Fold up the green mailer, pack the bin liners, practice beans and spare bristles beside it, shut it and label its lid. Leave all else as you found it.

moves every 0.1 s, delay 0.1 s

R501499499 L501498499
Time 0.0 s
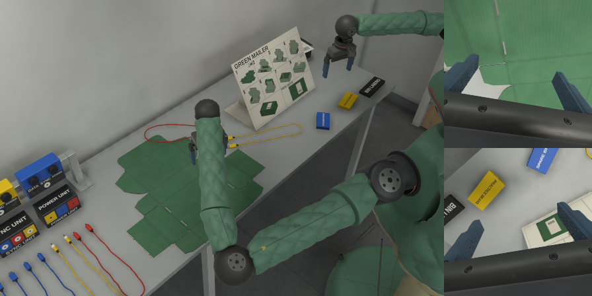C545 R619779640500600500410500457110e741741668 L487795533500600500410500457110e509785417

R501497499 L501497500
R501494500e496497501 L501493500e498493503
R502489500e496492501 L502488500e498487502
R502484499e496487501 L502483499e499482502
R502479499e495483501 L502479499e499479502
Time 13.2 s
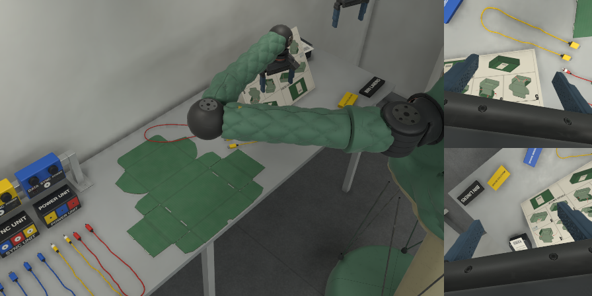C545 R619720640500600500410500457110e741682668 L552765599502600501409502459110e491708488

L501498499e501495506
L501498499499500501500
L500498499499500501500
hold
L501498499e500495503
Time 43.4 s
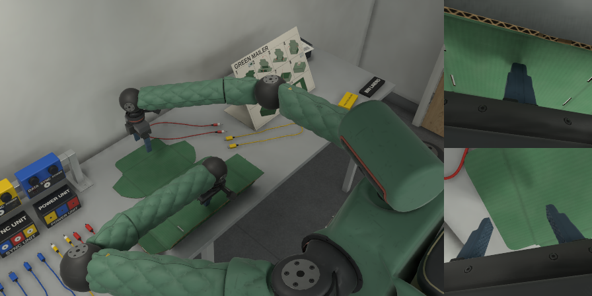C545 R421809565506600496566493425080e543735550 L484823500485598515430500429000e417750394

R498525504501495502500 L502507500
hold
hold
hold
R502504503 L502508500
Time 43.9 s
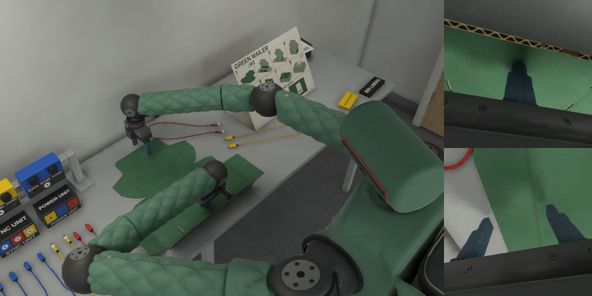C545 R419818567504600497571495430080e541739548 L484824500485598515430500429000e417750395

R503509505 L502509500
R503511506500501500500 L502510500
R503510506
R502508503
R502505501
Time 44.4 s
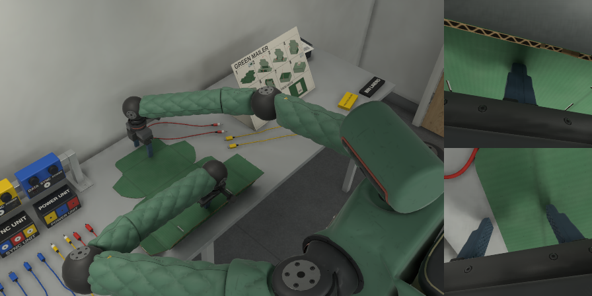C545 R420824570504600497570495429080e540742546 L484824500485598515430500429000e417750395

R503501498
R506499496
R507499495
R507499495
R505497496499500500500
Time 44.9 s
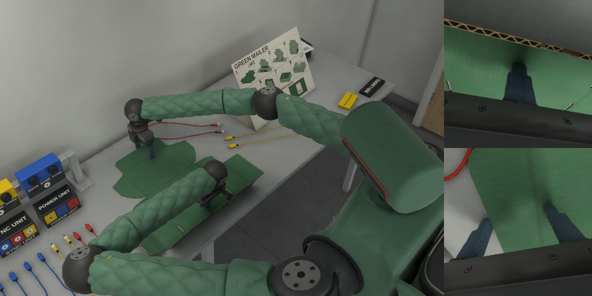C545 R421824568503600497570496429081e543743549 L484824500485598515430500429000e417750395

R505495496
R504492496
R504490496
R504486496
R505481496e494494496
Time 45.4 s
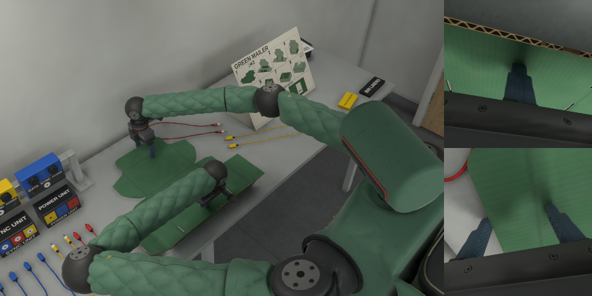C545 R422820568502600497570496429082e545741550 L485824500485598515430500429000e417750395

R506475495498500498500e494490496
R507470493497500497500
R509463491496500496500 L500510501
R511462489494500494500
R512460487491500491500
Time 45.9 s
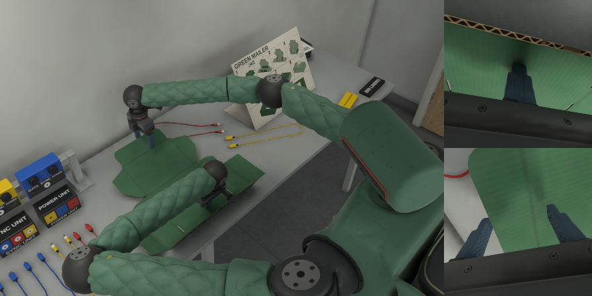C545 R425801565508599492569489429081e547732553 L485824500485598515429500429000e417750394

R514459486488500488500e479489484
R517459483486500487500e480489485
R519460481486499487500e484492486
R520468480491499492500e496496497
R520477480497500497500e509495507
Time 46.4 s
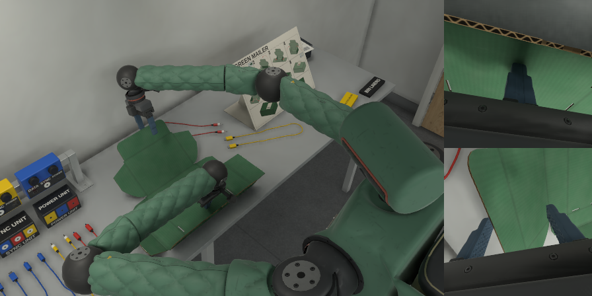C545 R432783558524594476566466433080e545725553 L485824500485598515429500429000e417750395

R520486481501500501500
R521491481504500504500
R521496479505500505500
R522499478504499504500
R522501478503499503500
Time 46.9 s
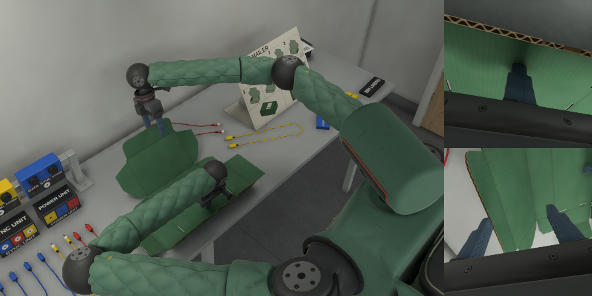C545 R442777547514598485569480430080e560721563 L485824500485598515429500429000e417751394

R521502481502500504500
R519505493496502508500
R518512503490503511500e531524515
R518516509486503512500e537527515
R517515509486503513500e538530513
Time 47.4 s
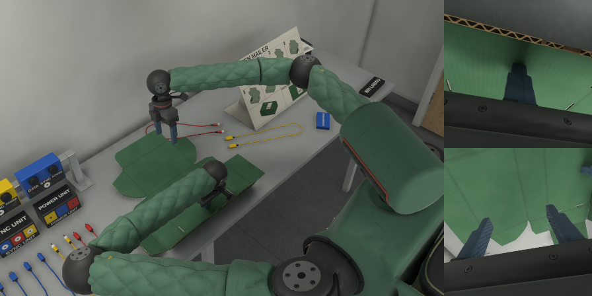C545 R452783546496596473569483430080e578728572 L485824500485598514430500429000e417750394

R517517509486503513500
R516515508487503513500
R517514508487504513500
R517513508487503513500
R517514509486503513500
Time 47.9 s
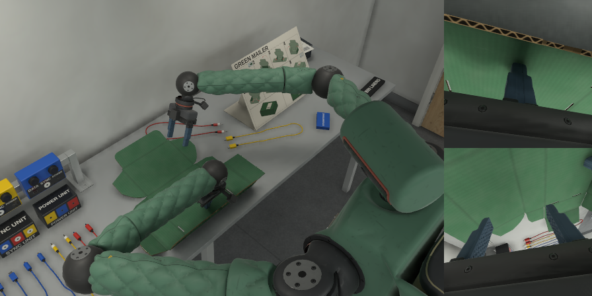C545 R460791550474585454569483430080e601746577 L485824500485598514430500429000e417750394

R515513508488503512500e530529499
R510508505493502507500
R503501501497501503500
hold
hold
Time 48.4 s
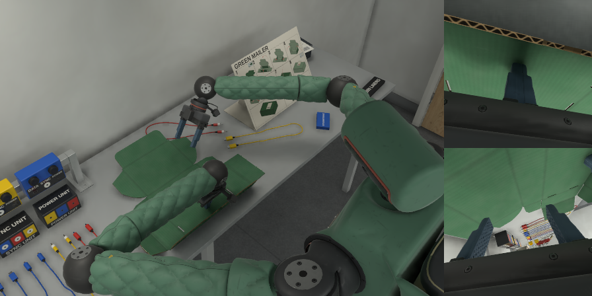C545 R464794553463575445569483430080e611753577 L485824500485598514430499429000e417750394

hold
hold
R500499499
R499499498
hold
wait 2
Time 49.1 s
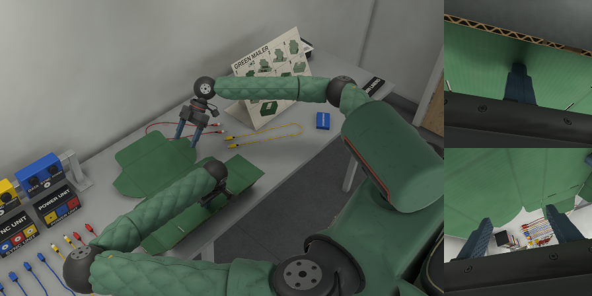C545 R463795552463575445569483430080e610754577 L485824500485598514430499429000e417750394

R486502506505498494500
R471504513510497489500
R463504515512497487500
R464505516512497486500e433479484
R466504516512496487500e432478480
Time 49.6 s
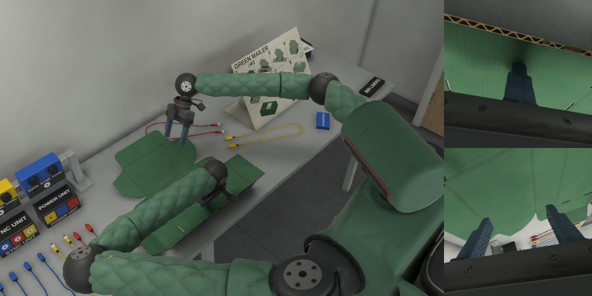C545 R450797559480588456569480430080e587746573 L485824500485598514430500429000e417750395

R465503517512496487500e429478474
R467503517512497487500e429481469
R466502516513497487500e426482462
R467502516512497487500e426484454
R469503515512497488500
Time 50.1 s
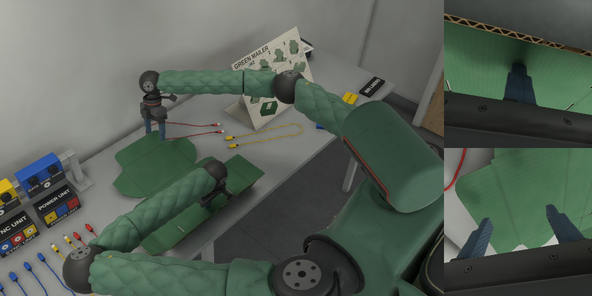C545 R431800568506597474569478431080e552734557 L485824500485598514430500429000e417750394

R478513511509498491500
R489527505506499495500
R500533501503499497500
R506531496
R509518493
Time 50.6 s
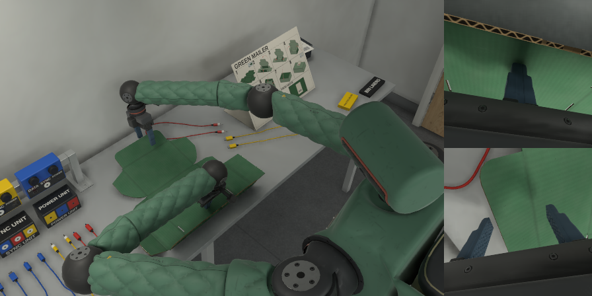C545 R425813570516597483568477431080e537739544 L485824500485598514430500429000e417750395

R509500492
R508488493499500499500
R507483494497500498500e492493494
R508478492496500496500e490492492
R509471491496500495500
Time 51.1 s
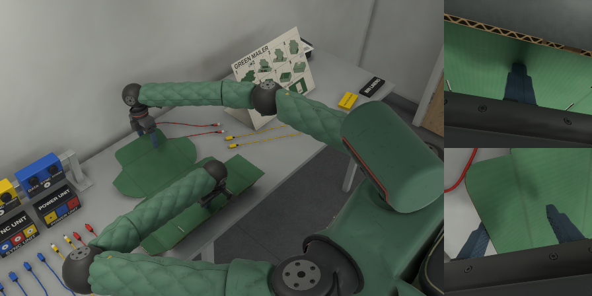C545 R428808567519596481567473431080e541736548 L485824500485598515430500429000e417750394

R511468489496500496500
R513468489496500497500
R516468487496500497500
R517469485496500497500e504491505
R518471484499500499500e511489510
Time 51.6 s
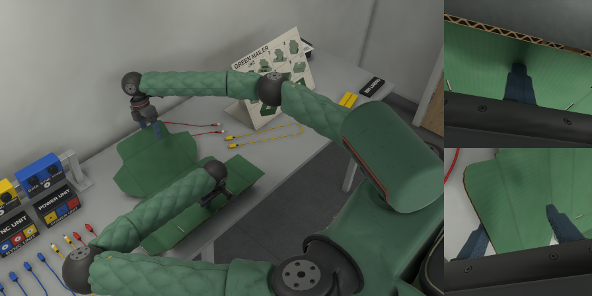C545 R435791560525593474565464433080e547730554 L485824500485598515430500429000e417750394

R518475483502500502500e517490514
R519478482504500504500
R518481483504500504500
R518485483504500504500
R517488484504500505500
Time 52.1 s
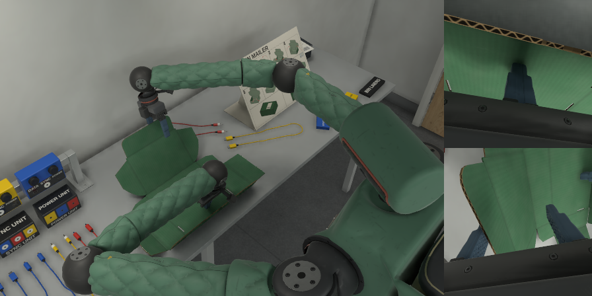C545 R444781550519596481567473431080e561724564 L485824500485598515430500429000e417751394

R515490484504500505500
R513492485504500505500
R513501492499501508500
R514511500492502511500e529519513
R516517506487503512500
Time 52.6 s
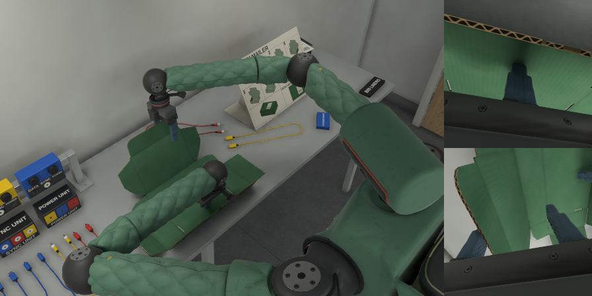C545 R451780545505598482569484430080e575726571 L485824500485598515430500429000e417751395

R516516507486504513500
R516517507486504513500
R515515507486503513500
R515516507487503513500
R516516507486503513500
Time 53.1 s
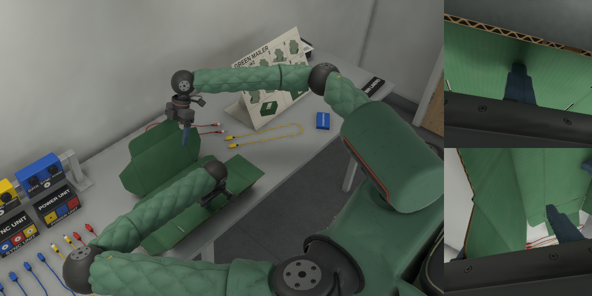C545 R459789549480589459569483430080e597742576 L485824500485598514430500429000e417750394

R516515507486503513500e534531501
R515515507487503512500e532530499
R510509504491503508500
R504505502
hold
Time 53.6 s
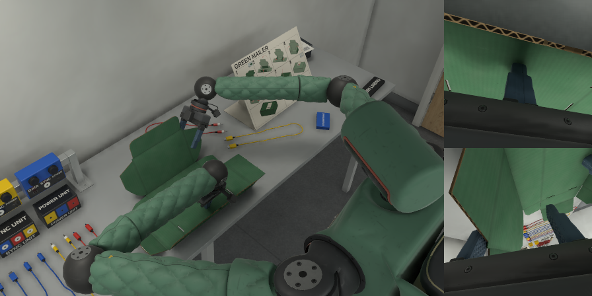C545 R465794552463575445569483429080e611754577 L485824500485598514430499429000e417750394

hold
R501499499500500500460
R501499499500500500460
R501500499500500500460
R500499499500500500460
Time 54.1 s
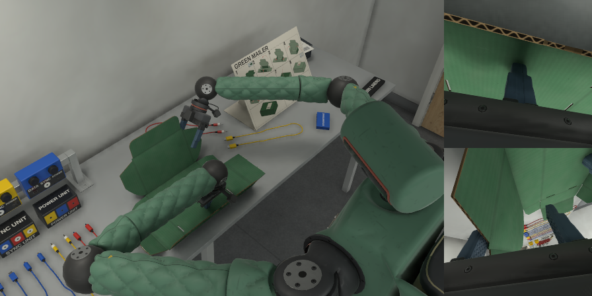C545 R465794552463575445569482429057e612754577 L485824500485598514430500429000e417750394

R500499499500500500460
R500499499500500500460
hold
hold
hold
hold
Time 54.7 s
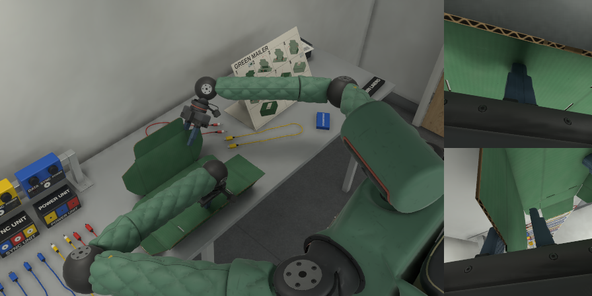C545 R465795552463575445569482429013e611754577 L485824500485598514430500429000e417750394

hold
hold
R501498498
R503489495
R506478491500500500500
R510473487500500500500
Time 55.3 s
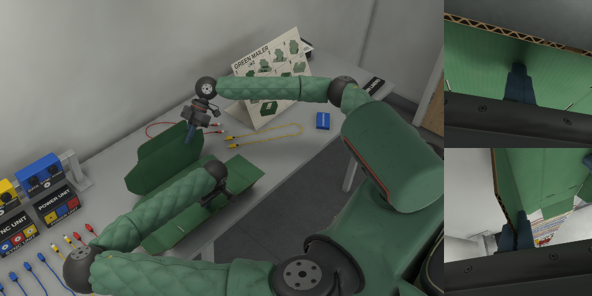C545 R465792551463575446568483429002e613752577 L485824500485598514430499429000e417750394

R513474485
R516477482e509491503
R518481479499499499500
R520486476
R521493475499499499500
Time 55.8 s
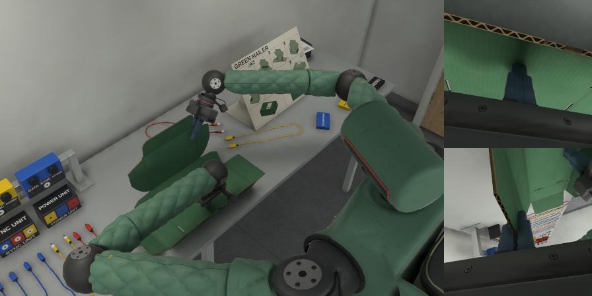C545 R474780542461576448569487428003e621748579 L485824500485598514430499429000e417750394

R522498474500499500500
R522503474501499502500
R521507474502499503500e516505499
R521510475503499504500e517504499
R519513476504499504500e517505499
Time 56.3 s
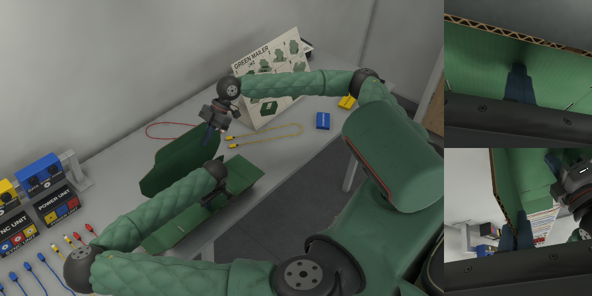C545 R484779532456576453569496428003e633747580 L485824500485598514430499429000e417750394

R518515478504499504500
R511512484502499503500
hold
R493498503497500498500
R484493511494500495500
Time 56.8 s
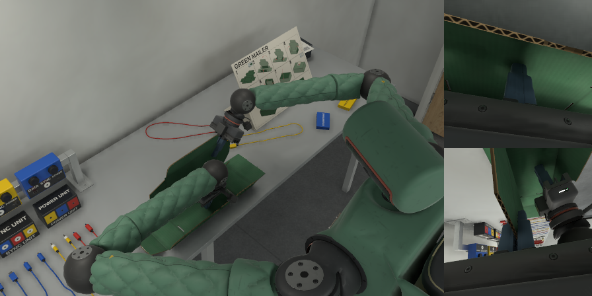C545 R489783526453576456570502428002e637748579 L485824500485598514430499429000e417750394

R479492517493500494500
R477493519494500494500
R478498518494500495500e471502499
R480502515495500496500e474502499
R486504509497500498500
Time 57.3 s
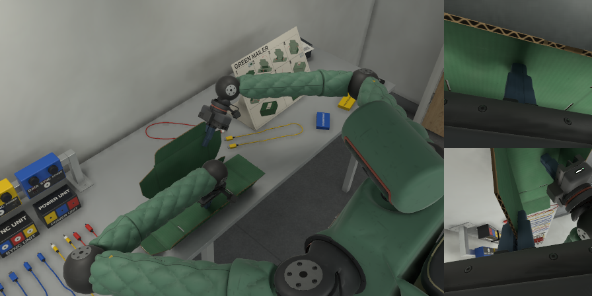C545 R479779537462575447569485429002e625747580 L485824500485598514430499429000e417750394

hold
hold
hold
R499506496500500500500 L496489498502501497500
R499507496 L491468495503501495500e492485480
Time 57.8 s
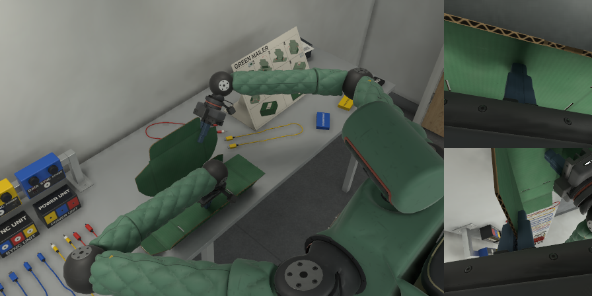C545 R478779538462575446569484429002e624747580 L485824500485598514429500429000e417750393

L488451491504502495500e490477475
L488449488504502494500e491477473
L481457483504502492500e491482461
L472471477504502491500e492489448
L465484472505501491500e495496440
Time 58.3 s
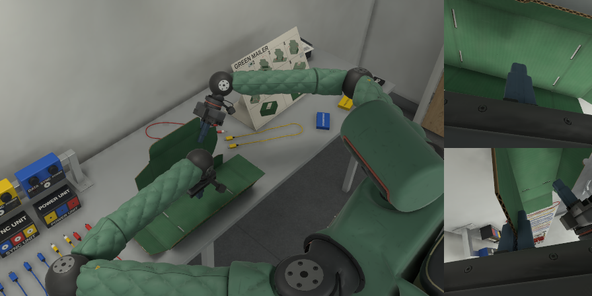C545 R478779538462575446569484429002e624747580 L476802494498598521428513432000e411739373

L461493469505501490500e499500437
L461497468505501489500e502499437
L462498469504501490500
L461498469504501490500
L463497470505501490500
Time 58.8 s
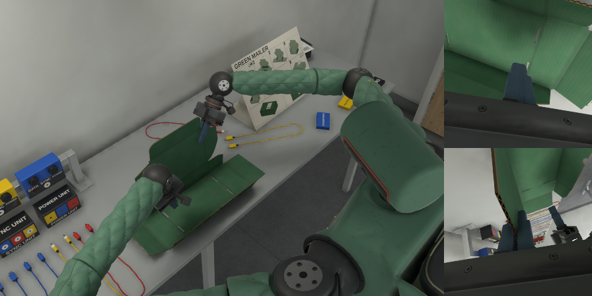C545 R478779538462575446569484429002e624747580 L455799478517594529431532435000e412737338

L460498472505501489500
L458499479504502489500
L457503495502502488500
L458507511500502487500e496507518
L459509521499502487500
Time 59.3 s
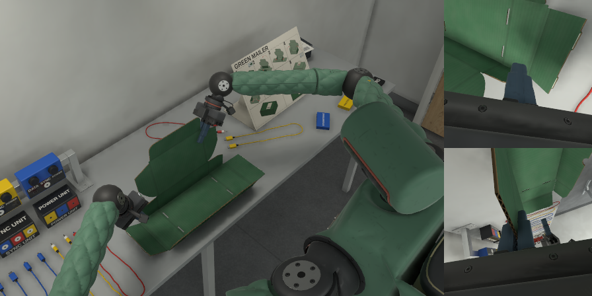C545 R478779537462575446569484429002e624747580 L432799469538586534438551440000e415739326

L462510525499502488500
L468516527499502489500
L475522529500502491500
L489530530500502493500
L505535528500501495500e501524542
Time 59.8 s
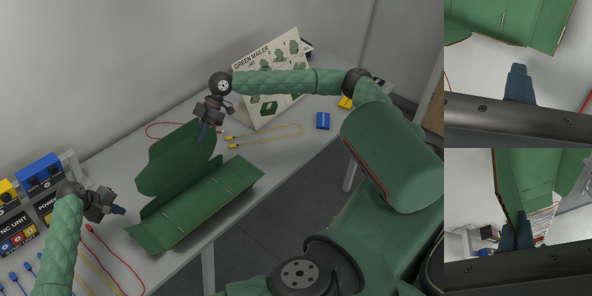C545 R478779538462575446569484429002e624747580 L414809484557576531448562442000e413749347

L526528521501500496500e503519525
L540518511503499498500e504517508
L536508495503499500500e503509492
L523502481503498503500
L518499478506497506500
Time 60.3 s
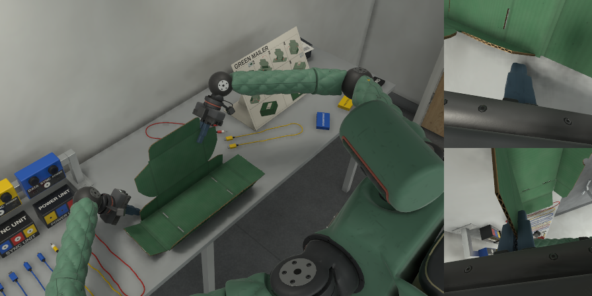C545 R478779537462575446569484429002e624747580 L429820488559573535451566444000e415754345

L521499482508496508500
L520498490506496509500
L518498497503497510500
L516497501502497510500
L517496502502497510500
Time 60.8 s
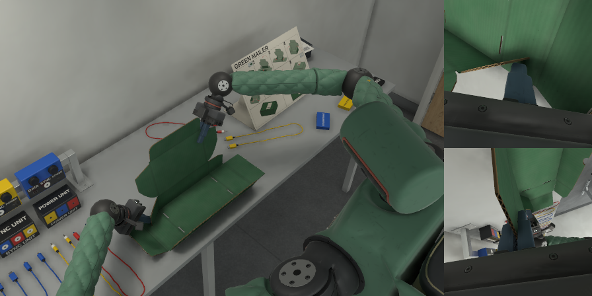C545 R478779537463575446569484430002e624747580 L438820483545577545444563447000e416751334

L518496502501497511500
L519494502500497512500
L519493503499497513500e496492512
L518494504498497513500e495492516
L517494507498497512500
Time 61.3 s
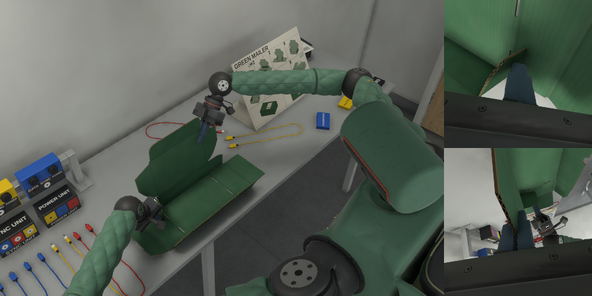C545 R478779537463575446569484430002e624747580 L447818484524585547435550443000e414747336

L516495510497498510500
L515495511497498510500
L514496513497498510500
L513498518495498511500
L512499525493497512500
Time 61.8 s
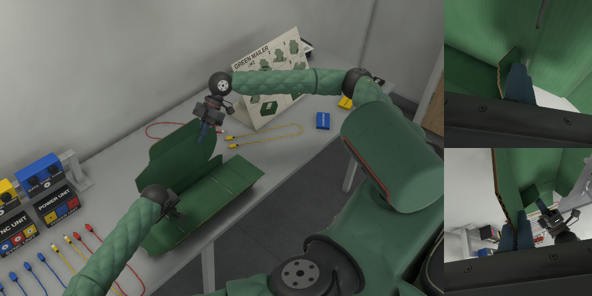C545 R478779537463575446569484430002e624747580 L455816491502591542428531437000e412747350

L507499530494498509500
L501500530497499504500e500500542
L499499519e501501526
L500498506500500501500e501501512
hold
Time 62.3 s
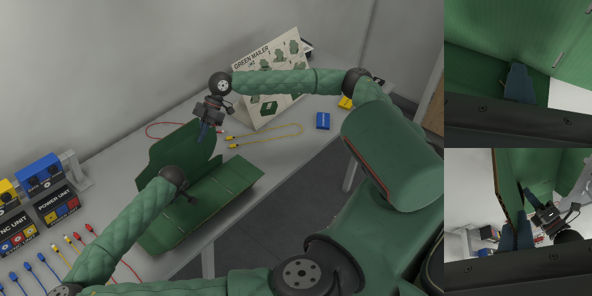C545 R477779537463575446569484430002e624747580 L456816503494593536428521434000e412747367

hold
hold
hold
L499499499
hold
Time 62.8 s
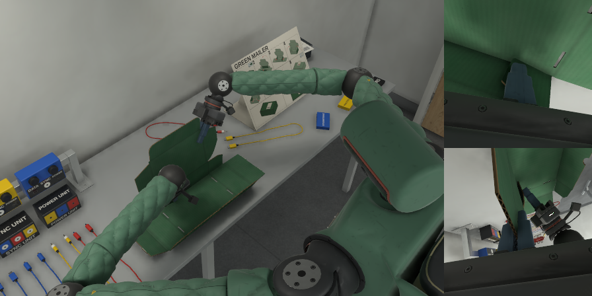C545 R478779537462575446569484429002e624747580 L456816503493593537427521434000e412747367

L500499499
hold
hold
L503483483499500498500
L506467466497501496500
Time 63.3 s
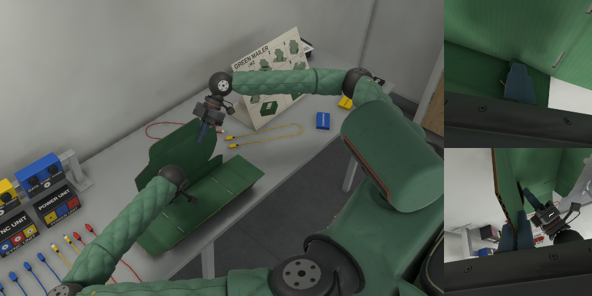C545 R477779538462575446569484429002e624747580 L456814500494593536428521434000e412746364

L509463456495501495500
L512470453493501496500e498481473
L515478449490500498500e498481475
L518485445488500499500
L519490444487500499500
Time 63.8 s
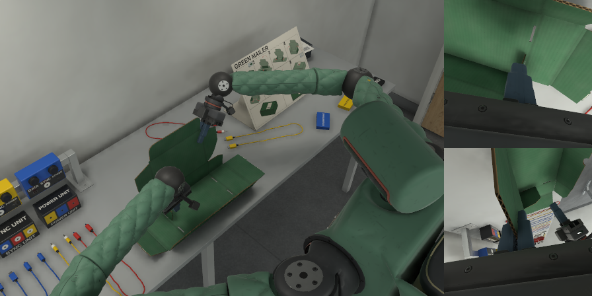C545 R478779537462575446569484429002e624747580 L464799471499598521428514432000e411736348

L519492443486500499500
L519500446487500499500e502494482
L518511450489500500500e503500483
L514527459492500500500e504508485
L508539473494501500500
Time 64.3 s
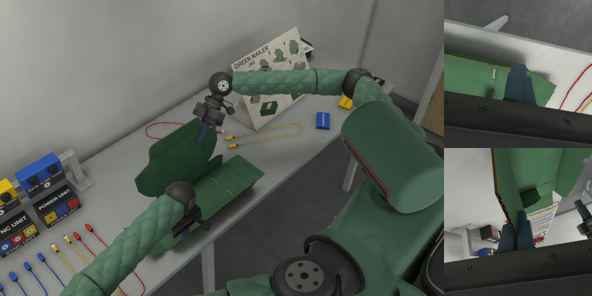C545 R478779537462575446569484429002e624747580 L472806446500600502428502430000e412735336

L496541494
L485536513499500499500
L478520520502500498500
L475506519504500496500
L478498519505500495500
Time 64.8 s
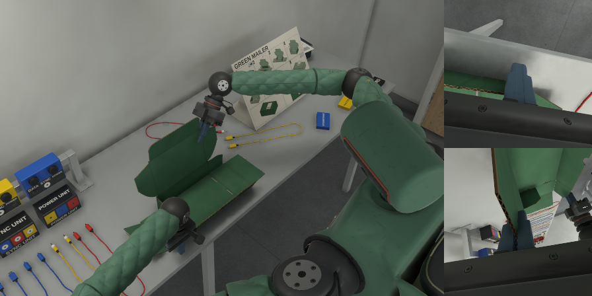C545 R477779538463575446569484429002e624747580 L463819452503600503428504431000e413741336

L483498523505500495500e498499507
L492502532505500496500
L499506539504500497500
L506506542501500495500
L513504543499500493500
